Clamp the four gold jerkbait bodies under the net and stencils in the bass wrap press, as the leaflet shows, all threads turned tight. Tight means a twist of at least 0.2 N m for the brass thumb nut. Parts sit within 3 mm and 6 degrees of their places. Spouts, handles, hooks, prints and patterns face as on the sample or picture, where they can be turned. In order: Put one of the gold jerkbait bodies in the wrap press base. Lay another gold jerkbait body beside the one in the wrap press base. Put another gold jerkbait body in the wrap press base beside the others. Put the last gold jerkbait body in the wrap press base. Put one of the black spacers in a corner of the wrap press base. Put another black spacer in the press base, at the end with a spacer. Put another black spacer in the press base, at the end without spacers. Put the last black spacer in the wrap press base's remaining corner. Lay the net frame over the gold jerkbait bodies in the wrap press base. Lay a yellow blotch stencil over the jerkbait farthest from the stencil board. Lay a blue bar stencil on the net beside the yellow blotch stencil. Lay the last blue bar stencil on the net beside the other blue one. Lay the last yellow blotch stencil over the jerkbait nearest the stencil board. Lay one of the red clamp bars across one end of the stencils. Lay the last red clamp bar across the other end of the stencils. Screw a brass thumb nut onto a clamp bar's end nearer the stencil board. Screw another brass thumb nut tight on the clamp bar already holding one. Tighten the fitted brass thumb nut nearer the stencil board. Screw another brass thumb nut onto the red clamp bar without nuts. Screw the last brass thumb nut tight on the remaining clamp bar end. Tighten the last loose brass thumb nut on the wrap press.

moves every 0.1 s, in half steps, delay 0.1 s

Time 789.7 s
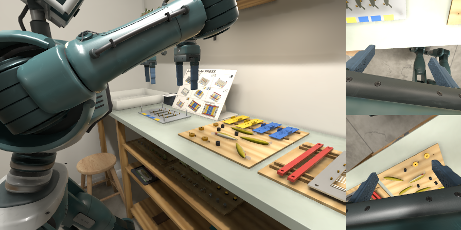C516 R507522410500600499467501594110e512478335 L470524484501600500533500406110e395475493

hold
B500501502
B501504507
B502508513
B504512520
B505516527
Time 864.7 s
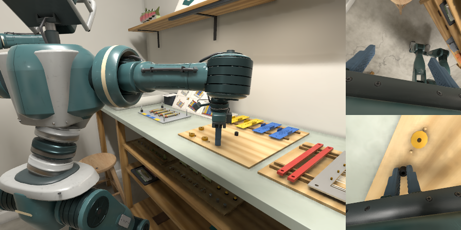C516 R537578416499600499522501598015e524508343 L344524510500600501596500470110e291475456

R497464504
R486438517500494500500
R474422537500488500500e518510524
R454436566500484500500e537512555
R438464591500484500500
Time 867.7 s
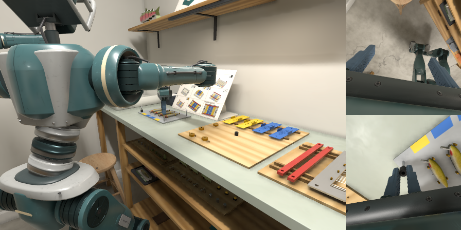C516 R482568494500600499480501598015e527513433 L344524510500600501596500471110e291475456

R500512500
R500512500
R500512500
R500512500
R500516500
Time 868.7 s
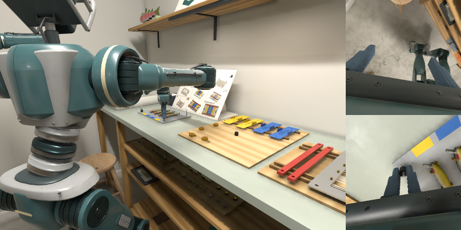C516 R482574494500600499480501598015e527516433 L344524511500600501596500471110e291475456

hold
hold
hold
hold
R499502498
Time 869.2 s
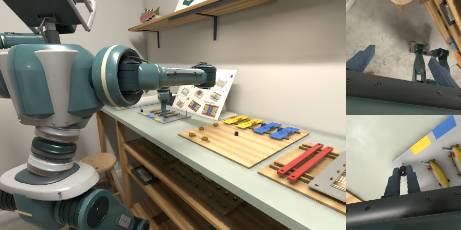C516 R483570494500600499480500598014e527515433 L344524510500600501596500470110e291475456

R499508498
R500512500497500499500
R500512500
R500512500
R500512500
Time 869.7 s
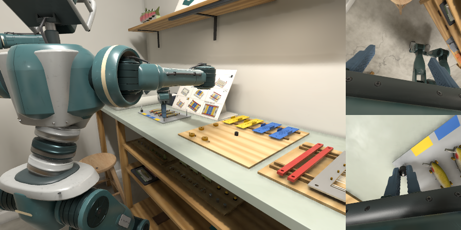C516 R482573494500600498480502598014e527515434 L344524510500600501596500470110e291475456

R500512500
R500512500
R500512500
R500512500
R500512500
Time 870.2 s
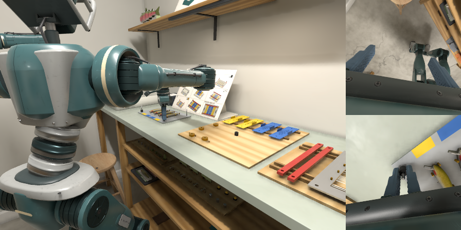C516 R482576494500600498480502598014e527517434 L344524510500600501596500470110e291475456

R500510500
R500508500
hold
hold
hold
R500500500
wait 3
R500500500500500500510
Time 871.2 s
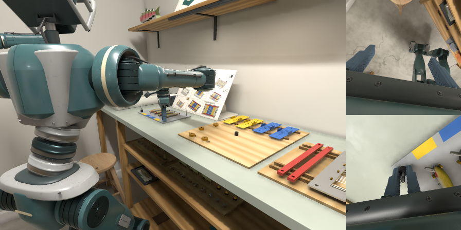C516 R482577494500600498480502598014e527518434 L344524510500600501596500470110e291475456

hold
hold
hold
R500496500
R500482500
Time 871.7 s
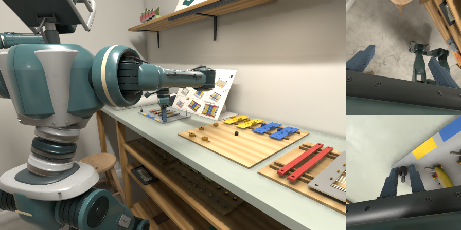C516 R482577494500600498480502598024e527518434 L344524510500600501596500471110e291475456

R504460498
R510436493501498502500
R528426480501496502508
R560442459500496500500
R588466439500496500500
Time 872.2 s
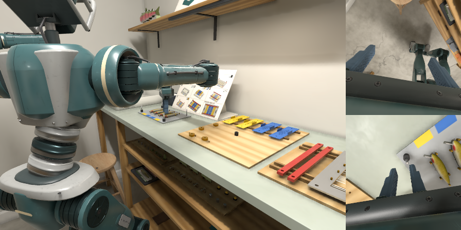C516 R487564491500600499479501598030e529513431 L343524510500600501596500470110e291475456

R599486431500494500500
R601496430500494500500
R599500431500496500500
R599502431499496498500
R598502429497494499500
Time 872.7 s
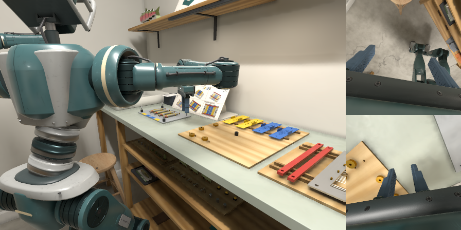C516 R513561473499600500474500597032e539511405 L344524510500600501596500470110e291475456

R601500430498494501500
R601500430500496500500
R601500430499496498500
R601500430499494498500
R599504431
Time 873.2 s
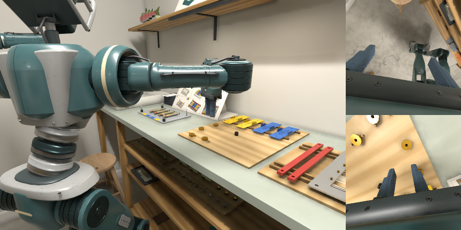C516 R540561454499600499470501595032e540510381 L344524510500600501596500471110e291475456

R595512433500496500500
R586526440500494500500
R563542457499494498500
R538550473499496498500
R517542489
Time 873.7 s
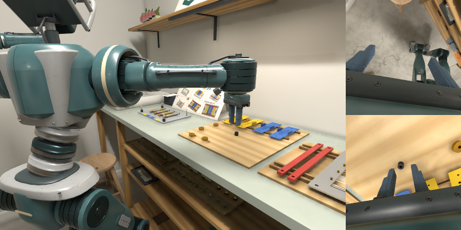C516 R561568439499600499465500594032e537509368 L344524510500600501596500470110e291475456

R505526497
hold
R498504501
hold
R500500500500498500500
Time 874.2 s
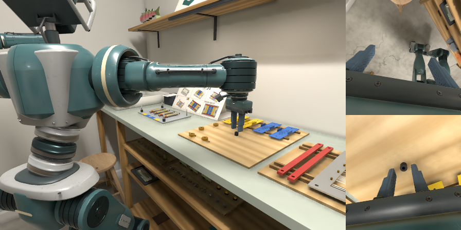C516 R562573439499600499465501594032e537509368 L344524510500600501596500470110e291475456

hold
hold
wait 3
R499500498
hold
hold
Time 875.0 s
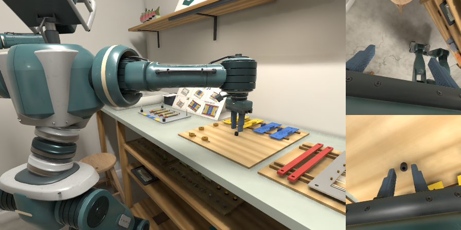C516 R562573438499600499464500593032e537509368 L344524510500600501596500470110e291475456

hold
R501512502
R501522502
R501524502
R501520502
R500514500
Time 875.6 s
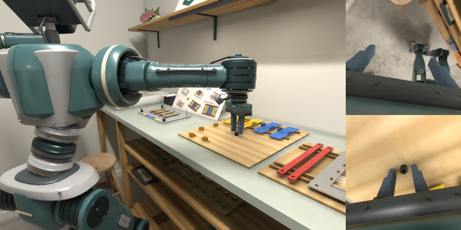C516 R562576439499600499464501593032e537509369 L344524510500600501596500470110e291475456

hold
R500500500
R500498500502500499476
hold
R500500500
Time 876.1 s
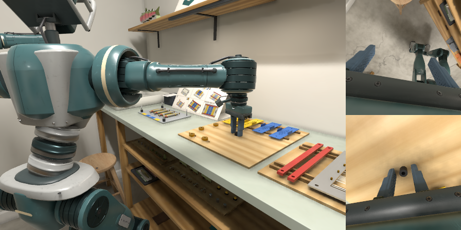C516 R562578439499600500464500593029e537510369 L344524510500600501596500471110e291475456

hold
hold
hold
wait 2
R500486500
R499466503
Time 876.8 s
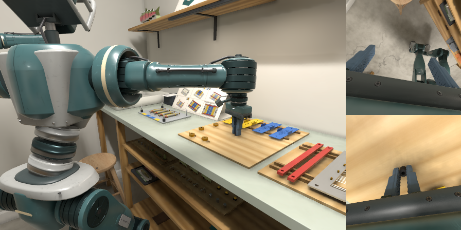C516 R562578439500600500464500593014e537509368 L344524510500600501596500470110e291475456

R491438516500498500500
R478422535498494501500
R460436565498492501500
R446462590500494500500
R440484603500494500500e514502588 Le500500500
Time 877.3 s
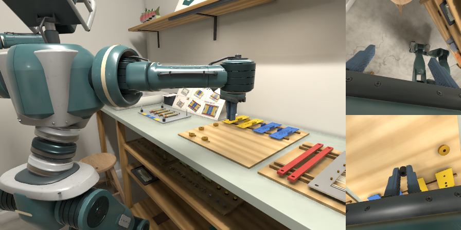C516 R556562449499600499460500592014e539510373 L344524510500600501596500471110e291475456

R437496607500494500500e508498595
R437498607500492500500e502498601
R434502606500492500500
R435500608503494501500
R437502607503494501500
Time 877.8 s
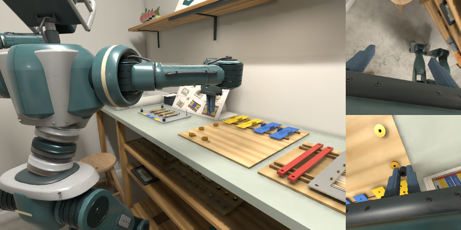C516 R539561477500600499454501589014e540510399 L344524510500600501596500470110e291475456

R436502605500494500500
R436500605500494500500
R436500605502494499500
R439502601502494499500
R447510588502494499500
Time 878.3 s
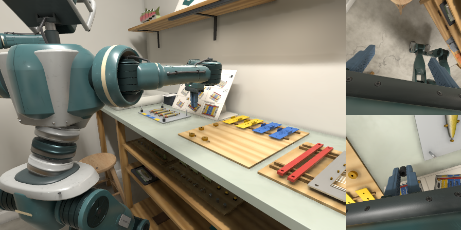C516 R522561505500600499450501587014e531511428 L344524510500600501596500470110e291475456

R460516569502494499500
R476520540
R489520517500498500500
R498512505
hold
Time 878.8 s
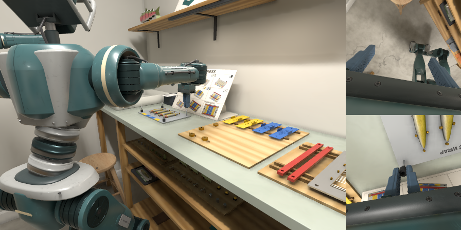C516 R514565518500600499447501585014e520512443 L344524510500600501596500470110e291475456

R500500500
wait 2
R500504500501498502500
R500510500
R500512500
R500512500
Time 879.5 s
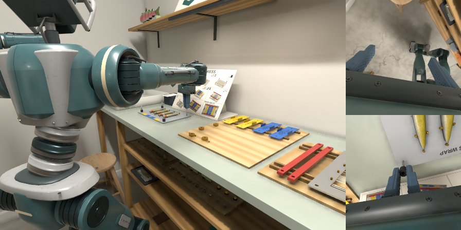C516 R514566518499600500446500584014e520513443 L344524510500600501596500470110e291475456

R500512500
R500512500
R500512500
R500510500
R500510500
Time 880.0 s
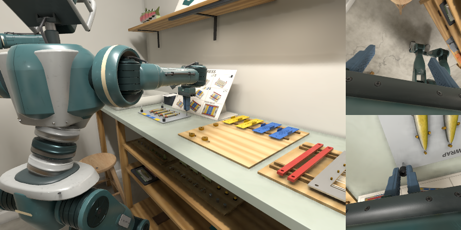C516 R514570518499600500446500584014e520514443 L344524510500600501596500470110e291475456

R500512500
R500514500
R500512500
R500510500
R500510500
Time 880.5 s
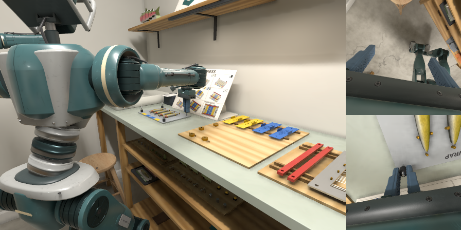C516 R514573518499600499446500584014e520516443 L344524510500600501596500470110e291475456

R500512500
R500512500
R500512500
R500512500
R500510500
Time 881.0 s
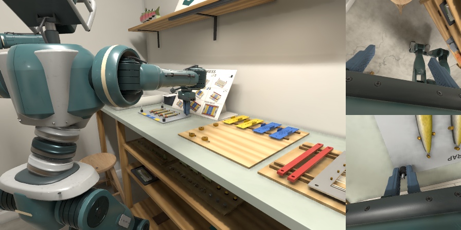C516 R514576518499600500446500584014e520517443 L344524510500600501596500470110e291475456

R500508500
R500506500
hold
hold
R500502500500500500510
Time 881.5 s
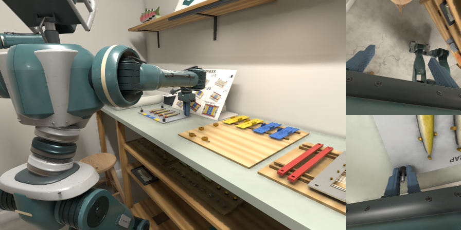C516 R514577518499600500446500584014e519518443 L344524510500600501596500470110e291475456

hold
hold
hold
R500496500
R500484500
R501466497500502500500
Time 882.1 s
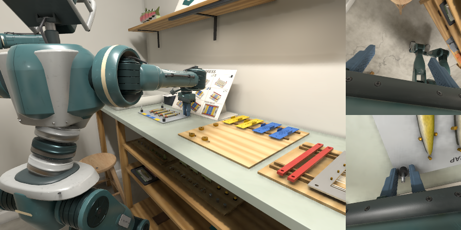C516 R514577518499600500446500584024e520518443 L344524510500600501596500470110e291475456

R506442485500510500500
R513428470500518500508
R529442436500522500500
R543468402498524501500e563482411
R549488385498526501500
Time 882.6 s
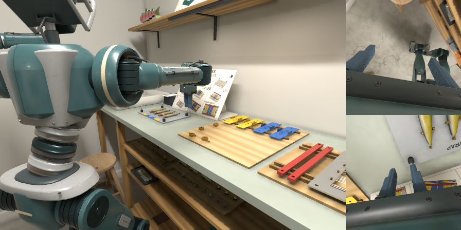C516 R517564511500600500456500590032e526512436 L343524510500600501596500471110e291475456

R550498382500526500500
R550502382498524501500
R552502381498526501500
R552502381498526501500
R550502382498526501500
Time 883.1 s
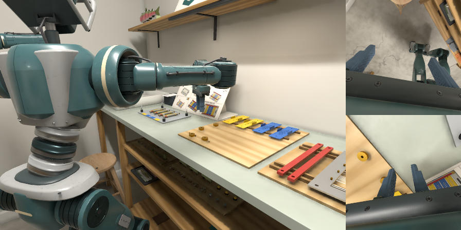C516 R531562480499600500478500598032e539511405 L344524510500600501596500471110e291475456

R551500384498526501500
R551500384500526500500
R551500384500526500500
R551500384498526501500
R551500384498526501500
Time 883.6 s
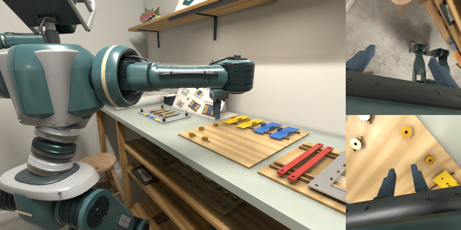C516 R545562449499600500502500600032e539510373 L344524510500600501596500470110e291475456

R551500384499526498500e464494404
R551500384499524498500e459496415
R551500384500526500500e455494422
R551502384498526501500e456496431
R550500382498526501500e456498440
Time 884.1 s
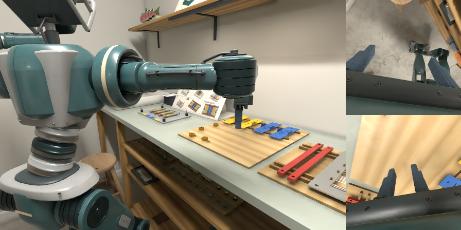C516 R558562418499600500526500597032e528507348 L344524510500600501596500471110e291476456

R551500384500526500500e459496449
R551500384499526498500e459498454
R549500385497524499500
R549500385498524501500
R551500384500526500500
